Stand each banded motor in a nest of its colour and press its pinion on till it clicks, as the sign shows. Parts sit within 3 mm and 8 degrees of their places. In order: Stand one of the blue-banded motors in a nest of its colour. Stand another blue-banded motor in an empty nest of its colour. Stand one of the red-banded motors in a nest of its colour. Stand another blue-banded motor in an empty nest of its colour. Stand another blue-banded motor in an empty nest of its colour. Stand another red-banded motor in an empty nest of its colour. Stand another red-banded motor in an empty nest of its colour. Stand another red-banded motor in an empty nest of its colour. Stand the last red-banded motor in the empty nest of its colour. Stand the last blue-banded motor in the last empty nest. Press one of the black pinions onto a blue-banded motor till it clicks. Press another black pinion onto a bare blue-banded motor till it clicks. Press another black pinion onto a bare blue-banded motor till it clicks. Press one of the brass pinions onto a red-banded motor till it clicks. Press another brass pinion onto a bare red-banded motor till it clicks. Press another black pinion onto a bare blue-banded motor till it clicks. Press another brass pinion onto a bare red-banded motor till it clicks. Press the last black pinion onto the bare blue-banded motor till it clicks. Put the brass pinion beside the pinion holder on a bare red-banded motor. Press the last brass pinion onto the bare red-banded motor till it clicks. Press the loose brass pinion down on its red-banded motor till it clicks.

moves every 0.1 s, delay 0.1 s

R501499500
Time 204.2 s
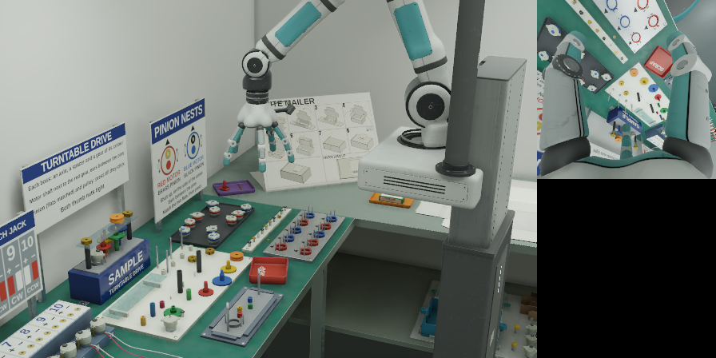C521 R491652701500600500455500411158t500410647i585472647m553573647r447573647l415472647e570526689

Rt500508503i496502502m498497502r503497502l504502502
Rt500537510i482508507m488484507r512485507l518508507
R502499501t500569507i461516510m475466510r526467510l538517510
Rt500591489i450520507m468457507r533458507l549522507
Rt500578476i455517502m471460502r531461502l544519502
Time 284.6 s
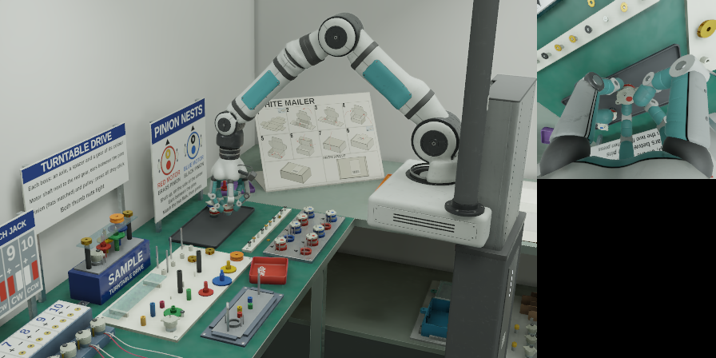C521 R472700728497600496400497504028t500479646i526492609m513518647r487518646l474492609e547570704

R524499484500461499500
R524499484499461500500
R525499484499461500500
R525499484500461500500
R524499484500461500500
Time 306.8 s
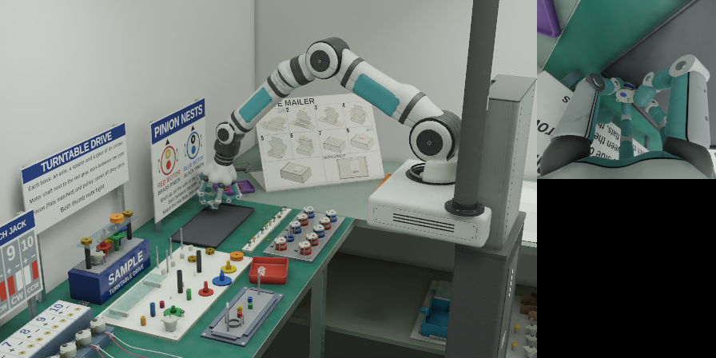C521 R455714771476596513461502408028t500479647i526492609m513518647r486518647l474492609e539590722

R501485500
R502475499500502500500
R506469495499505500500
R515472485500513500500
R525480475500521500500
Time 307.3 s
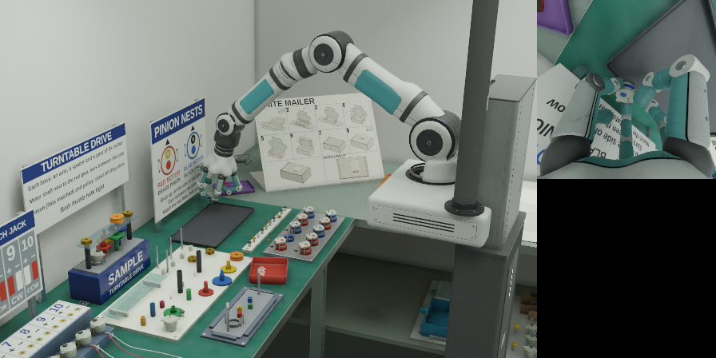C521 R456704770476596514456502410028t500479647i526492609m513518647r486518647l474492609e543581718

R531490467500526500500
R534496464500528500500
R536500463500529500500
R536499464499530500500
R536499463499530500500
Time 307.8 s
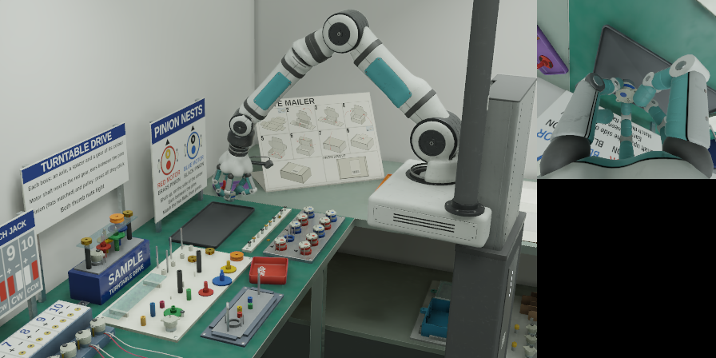C521 R474700752485596524419502442028t500479647i526492609m513518647r486518647l474492609e550568706

R537499462500530499500
R538500462500531499500
R537499462499531500500
R537499462499531500500
R537499463499531500500
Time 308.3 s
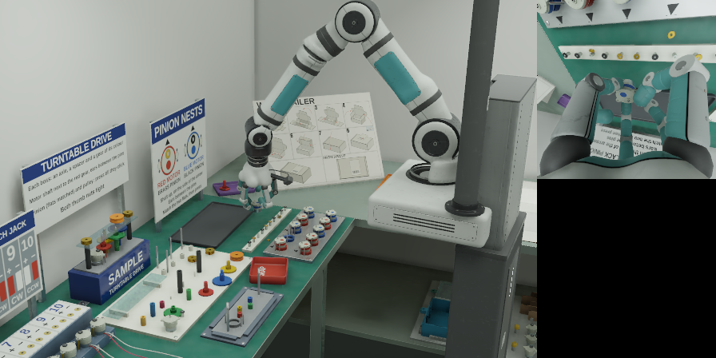C521 R494700732500596528400502493028t500479647i526492609m513518647r486518647l474492609e556560696

R536500465499531500500
R533500467500530499500
R526503473500526499500
R519507481499521500500
R512509490499513500500
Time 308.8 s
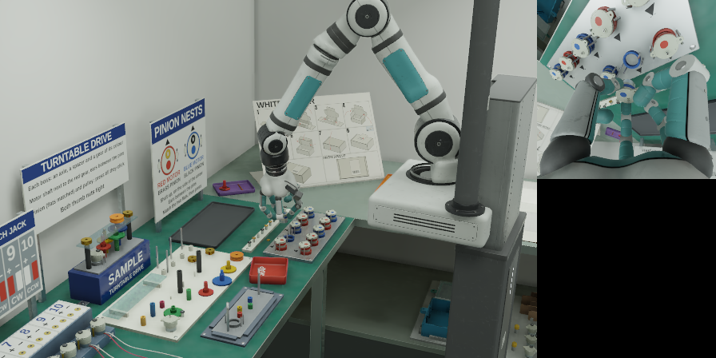C521 R510701715514596525410502544028t500479647i526492609m513518647r486518647l474492609e559557690

R505509497
R501506500
hold
R501499500
hold
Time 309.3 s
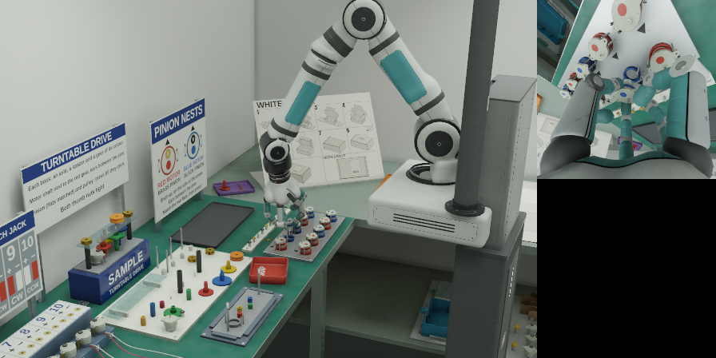C521 R512705713516596523414502550028t500479647i526492609m513518647r486518647l474492609e557559690

hold
R501505500
R500511499
R500515499
R501515499
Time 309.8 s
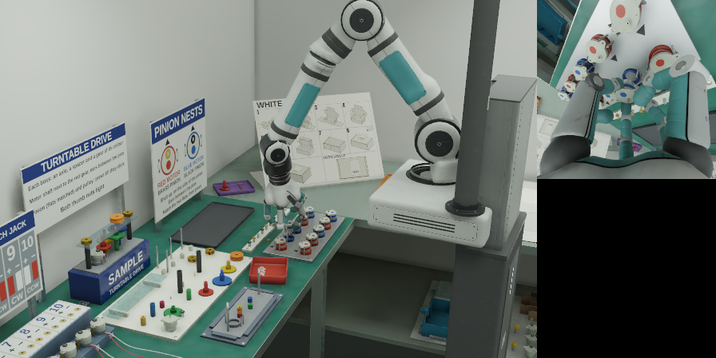C521 R512708713516596523414502550028t500479647i526492609m513518647r486518647l474492609e554561691

R502512500
R502507500
R501503501
hold
R501499500
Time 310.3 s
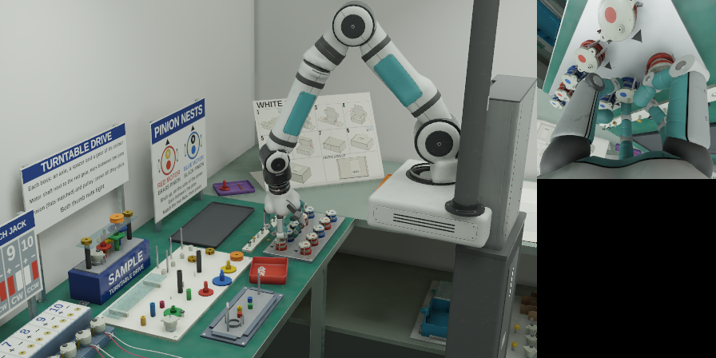C521 R512713713516596523414502550028t500479647i526492609m513518647r486518647l474492609e551563691

hold
Rt500490500m503504500r497504500
Rt500488498m505507500r495507500
Rt500490497m505506499r496507499
Rt500495500m503504500r497504500
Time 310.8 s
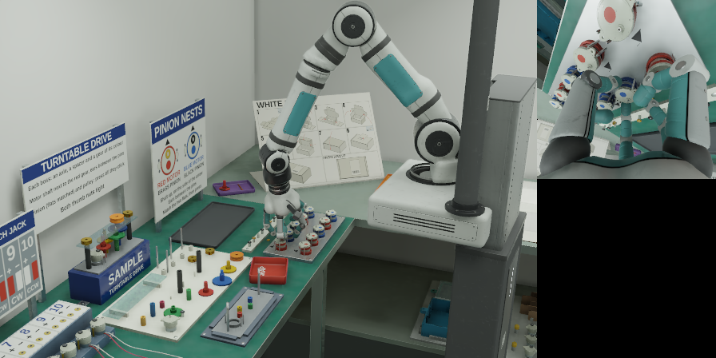C521 R512713713516596523414502550041t500470646i526492609m516522647r483522647l474492609e551563691

Rt500501501m500501500r500501500
Rt500503502m499499501r501499500
Rm499499500
hold
Rt500501500
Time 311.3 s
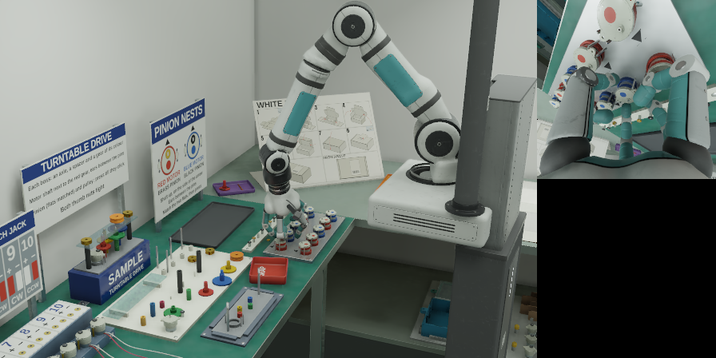C521 R512713713516596523414502550042t500471647i526492609m517523646r483523646l474492609e551563691

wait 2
R501494501
R501486501
R502477506499499501500
R502473513498498501500
R501478529496497502500
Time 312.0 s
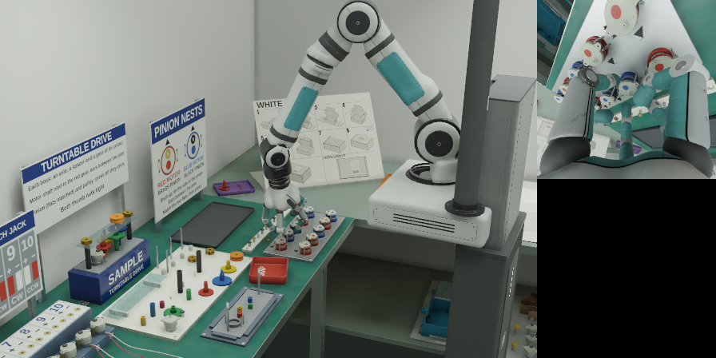C521 R512706714515596522413502549042t500471647i526492609m517523646r483523646l474492609e558558692

R501488544495495503500
R502495553495494504500
R502498554495494503500
R502499554495494503500
R501500554495494503500
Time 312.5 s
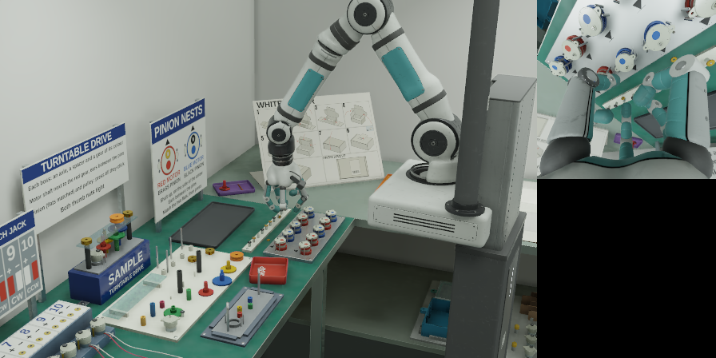C521 R512702738508599514409502541042t500471647i526492609m517523646r483523646l474492609e562559705

R502499552496494503500
R502499548496494503500
R502499540495494503500
R502499531495494503500
R501499520496495502500
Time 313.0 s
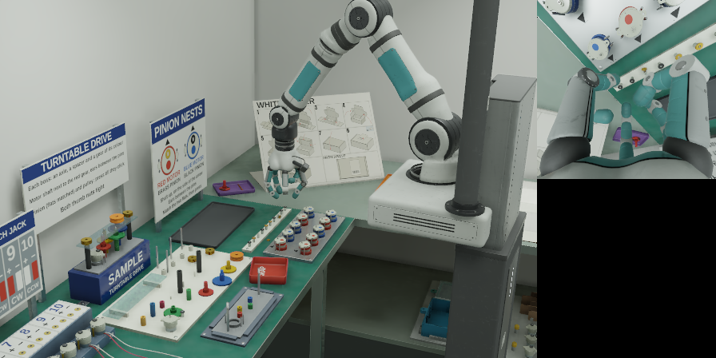C521 R512702763502600504405500531042t500471647i526492609m517523646r483523646l474492609e563563718

R500499512496496502500
hold
R501499502
hold
hold
Ri500500501l500500501
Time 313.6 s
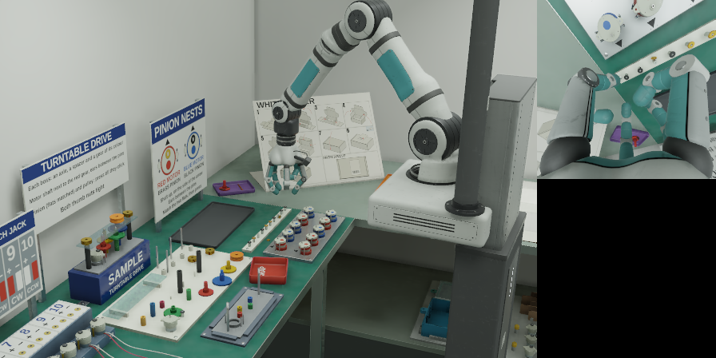C521 R511702768500600500403500526042t500471647i526492609m517523646r483523646l474492609e564565721

Rt500491503i506498513m505507503r495507503l494498513
Rt500472506i532490533m517523506r483523506l468490533
Rt500456504i565479530m529539503r472539503l435479530
Rt500451497i573476511m530541497r470541497l427476511
Ri554482492m522530494r479530494l446482492
Rt500480495i526492488l474491488
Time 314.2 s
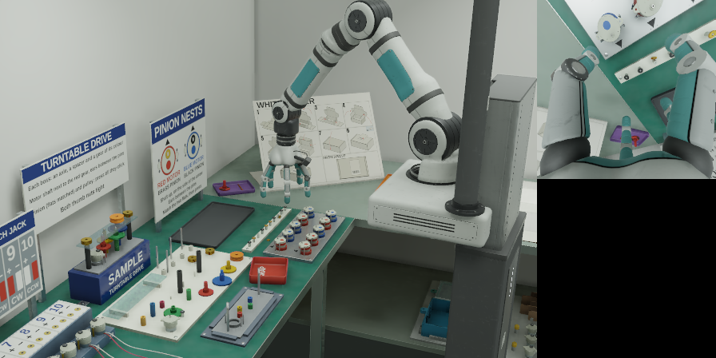C521 R511702768500600500403500526150t500417649i600467639m548567649r451567649l400468639e564565721

Ri512496491l489496491
Ri507498494l493498494
Rt500502500m500500499r500499500
R501500499t500509500m497497500r502496500
Rt500512500m495494500r504494500
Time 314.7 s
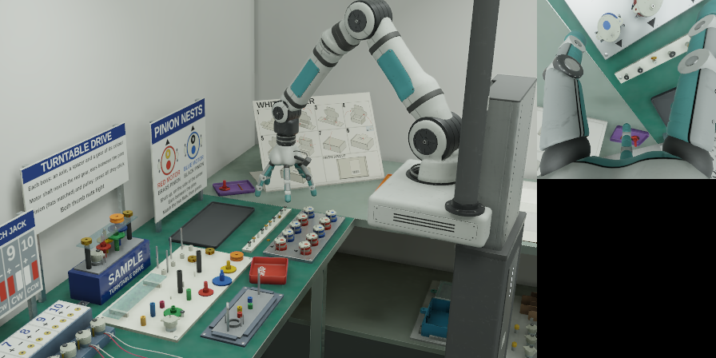C521 R511702768500600500403500526158t500412647i611464631m552572646r448571647l389464631e564565721

R501501500t500511499m494492500r506492499
Rt500509500m494491500r506492500
R501501500t500506500m494491500r506492500
Rt500505500m494491500r506492500
R501501500t500505500m494491500r507491500
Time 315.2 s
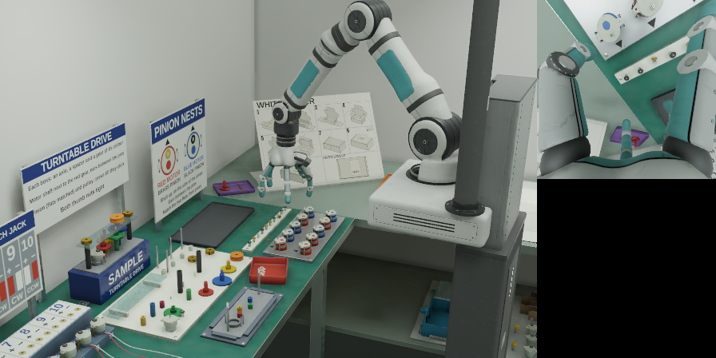C521 R512702768500600500403500526129t500427647i610464631m542558647r457559647l389464631e563565721

R501501500t500505500m494491500r507491500
Rt500507500m493491500r507491500
R501501500t500507500m493491500r507491500
Rt500508500m493491500r507490500
R501501500t500508500m493490500r507490500
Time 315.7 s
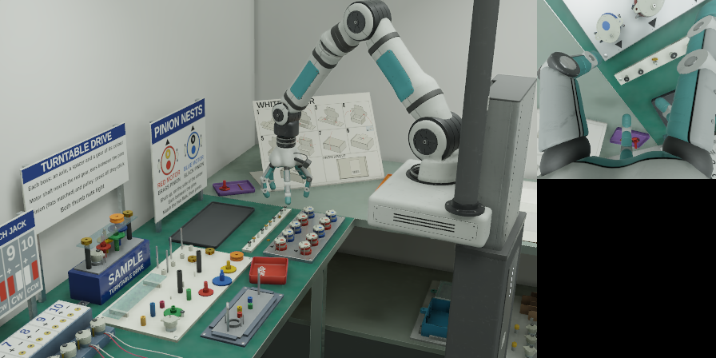C521 R512703768500600500403500526101t500437647i611464631m533545647r468545647l389464631e563565721

Rt500508500m493490500r507490500
R501501499t500508500m493490496r507490496
Rt500509499m493490491r507490491
R501501500t500510500m493491489r507491488
R501501500t500511498m494492490r506492490
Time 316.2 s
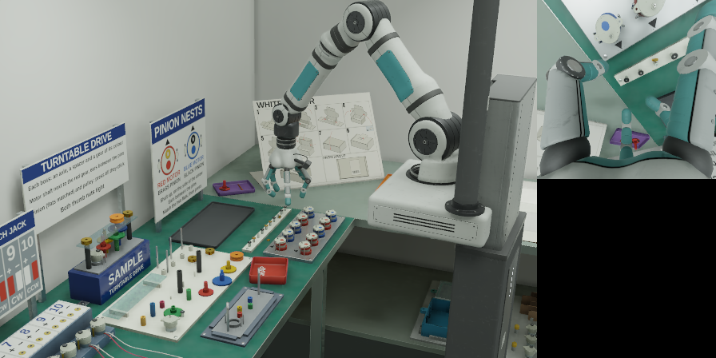C521 R512704768500600500403500526066t500450646i611464631m522529639r479529639l389464631e563566722

Rt500511494m494492494r506492494
R501500500t500511490m494492497r506491497
R501501500t500510488m494492499r506492499
Rt500510492m494492500r506492500
R500501500t500510496m497495500r503496500
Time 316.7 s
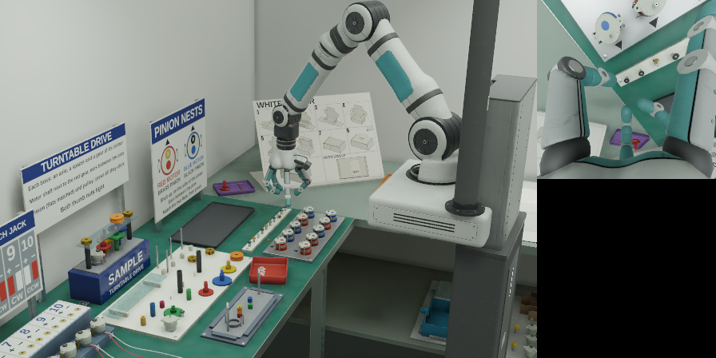C521 R512705768500600500403500526035t500468634i611464631m513518633r487518633l389464631e562566722

Rt500508499m497495500r503495500
R501501499t500507499m498496499
Rt500505500
R501501500t500506500
Rt500505500m499500500
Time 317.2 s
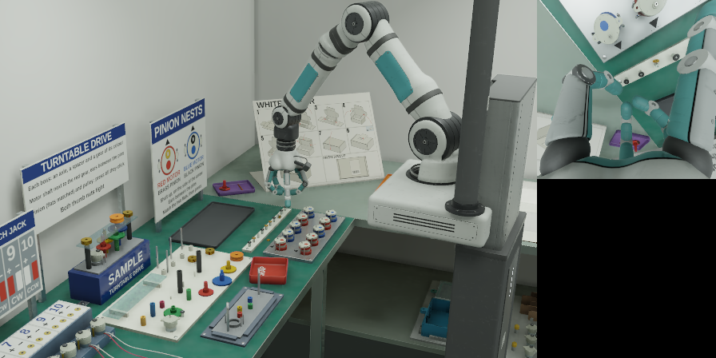C521 R511706768500600500403500526020t500479633i611464631m510513633r490513633l389464631e562567722

R501501500t500505500
Rt500501499m498499499r501498499
R501501499t500501500m500499500r501500500
Rt500501500i503499497m501500500r500501500l498499498
Rm501500500r500501500
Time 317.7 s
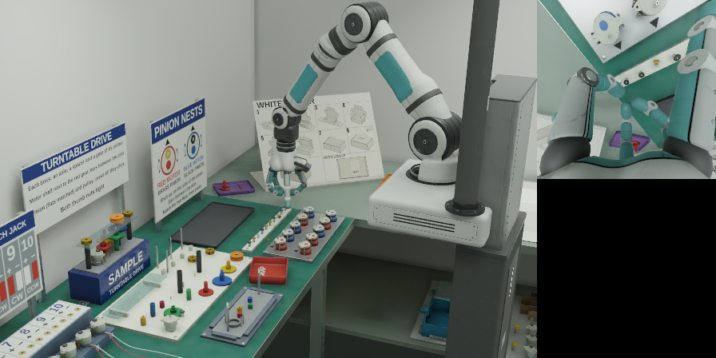C521 R511707768500600500403500526016t500483632i611464631m509512632r491513633l388464630e561567723

hold
Rt500501500
hold
R501503500
R501509500
R501516500
R501521500
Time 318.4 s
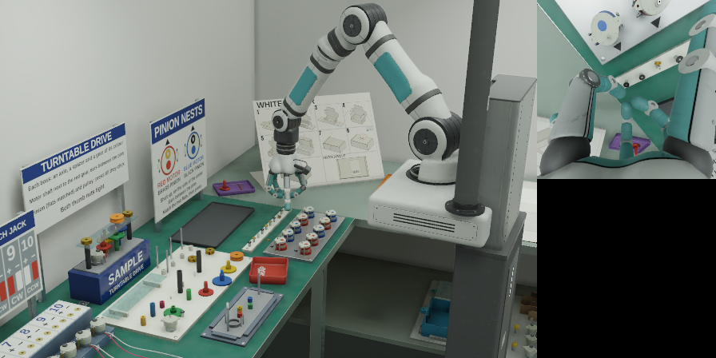C521 R512710768500600500403500526016t500484632i612464630m510512632r491513633l387463629e560569724

R501519500
R501513500
R501506500
hold
R501499500
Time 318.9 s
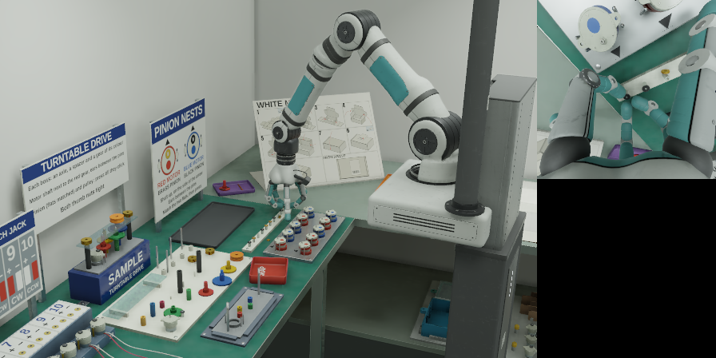C521 R512717768500600500403500526016t500484632i612464630m510512632r491513633l387463629e557573726

hold
Ri501500499m499500500r500499500
Rt500504500m497497500r502496500
Rt500505500r503496500
Rt500505500i502499498m497496500r503496500
Rt500505500m497496500r503496500
Rt500505500m497496500r503496500
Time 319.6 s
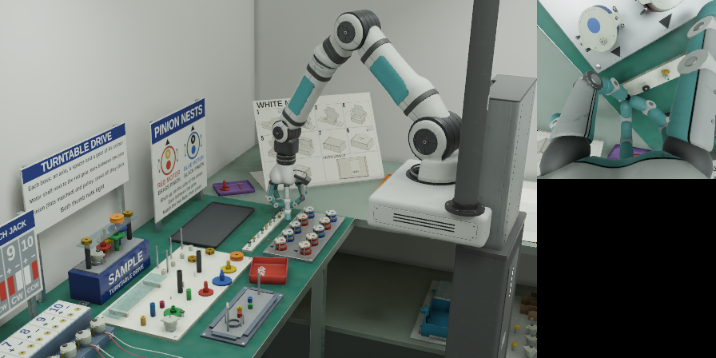C521 R512717768500600500403500526007t500489632i611464631m507509633r493509633l387463629e557573726

Rt500500499m499500499r501499499
Rt500502497i499500500m498498497r502498497l502501502
Ri497501502l504501503
Ri496501503r502499498l505502504
Ri498501501l504501504
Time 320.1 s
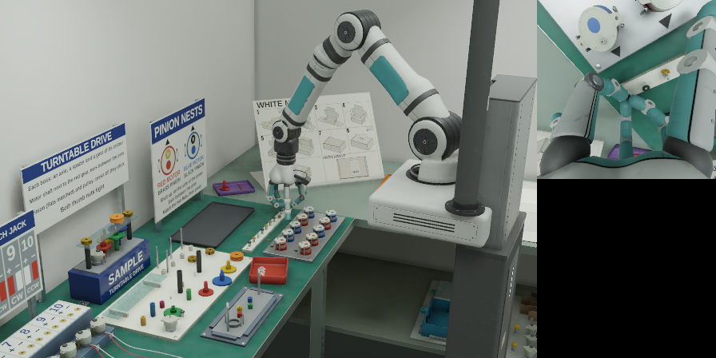C521 R512717768500600500403500526006t500490633i608465634m507509633r493508633l390464632e557573726

Rl506502505
Ri502499498
hold
R501494500
R501487500
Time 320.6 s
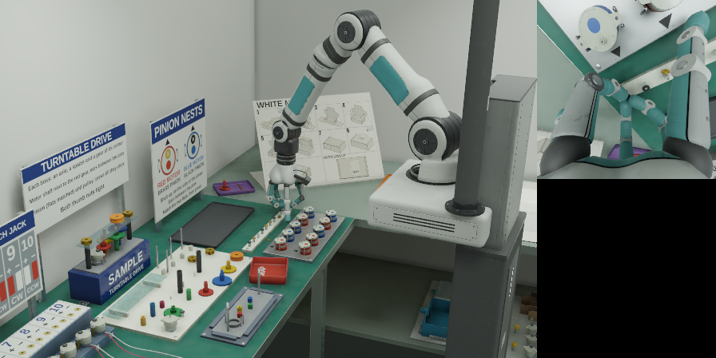C521 R512717768500600500403500526006t500490632i603466638m507509633r493508633l396466637e558572726

R505479497500499500500
R512474493500497499500
R525478486500495500500
R538489478500494500500
R547497473500494500500
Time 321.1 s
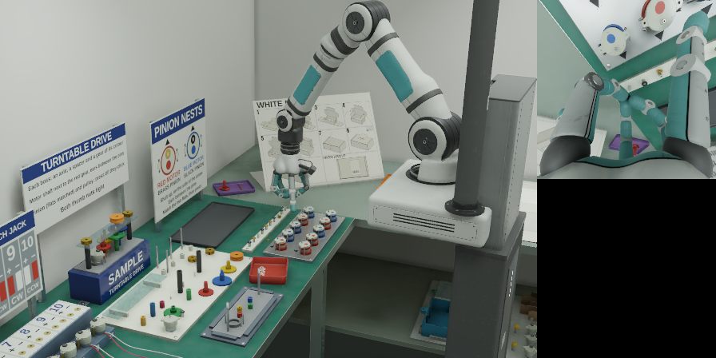C521 R519707764500600500402499521006t500490632i603466638m507509633r493508633l397466637e566562720

R549499471500494500500
R546500474500494500500
R540502477499494499500
R527507484499495499500
R514513492500497500500
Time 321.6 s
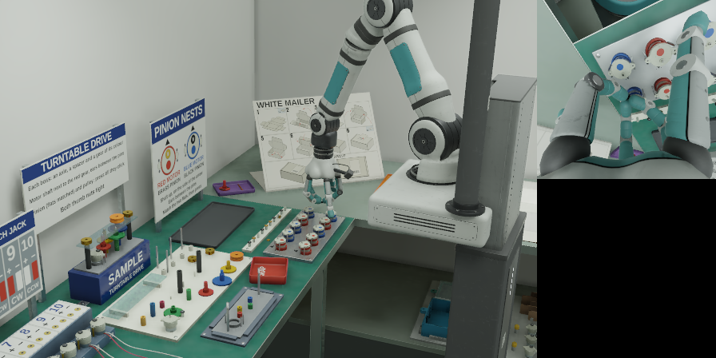C521 R542707750500600500401500510006t500490632i603466638m507509633r493508633l397466637e576555715

R506513497500498500500
R502509499
R500504500500505500500
R500501500500512500500
R501500500500516500500
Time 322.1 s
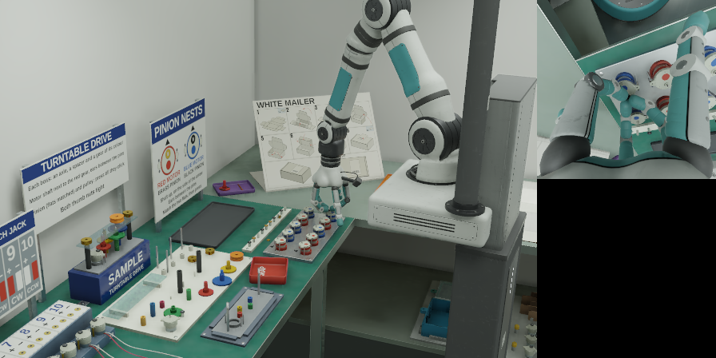C521 R544712749500600500401500513006t500490632i603466638m507509633r493508633l397466637e574557717

R501500500500518500500
R501499500500518500500
R501499500500517500500
R501499500499517500500
R501500500498517501500
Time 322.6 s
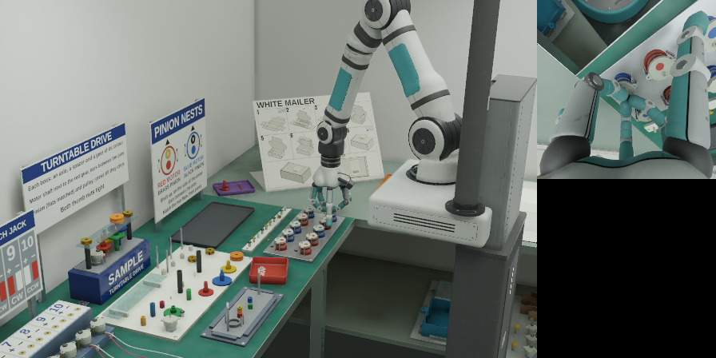C521 R544712749500600500410500543006t500490632i603466638m507509633r493508633l397466637e574557717

R501500500498517502500
R501499500499517501500
R501499500500517499500
R500499500502517498500
R500500500502512499500
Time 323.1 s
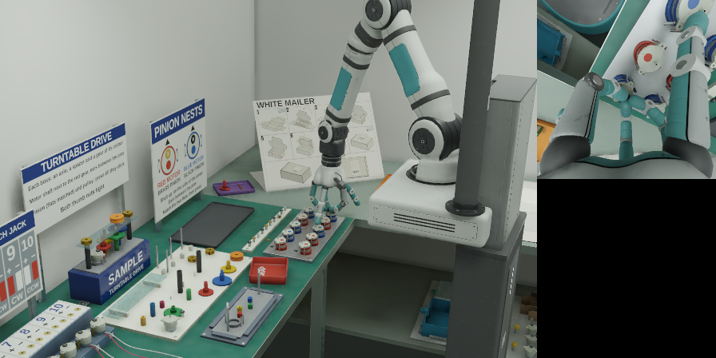C521 R544712749499600498428501570006t500490632i602466638m507509633r493508633l397466637e574557717

hold
R502499499500501500500
hold
hold
R500502500
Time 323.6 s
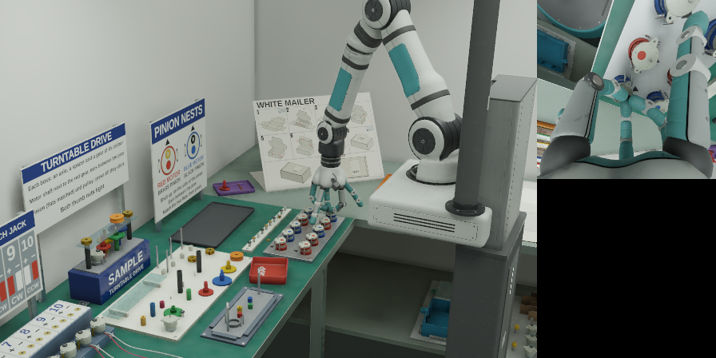C521 R544712749500600500434500575006t500490632i602466638m507509633r493508633l397466637e574557717

R500505500t500504497m497497497r503497497l502501501
R501506500t500506496i502500499m496495496r504495496l503501502
R501507500i500501500l505502503
R501507500m496496497l506502504
Ri499500501l506502504
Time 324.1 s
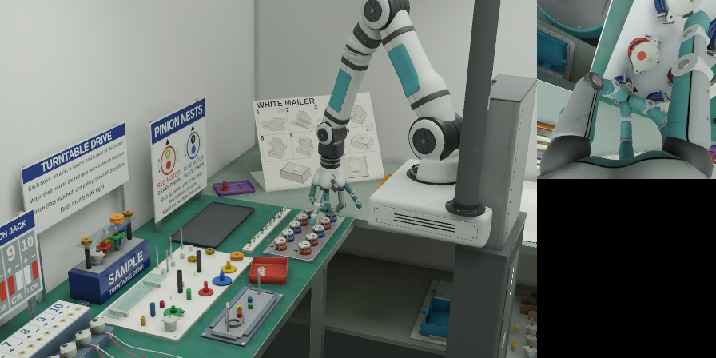C521 R544713749500600500434500575006t500490631i602467638m507509632r493508632l401468640e573558718

Ri497501502l506502503
hold
R501506500t500504498i498501501m497497498r503496498l501500501
R501503500t500501499i501500499m499499499r501499499l498499499
R501500500t500499500i503499498m500501500r500501500l497499499
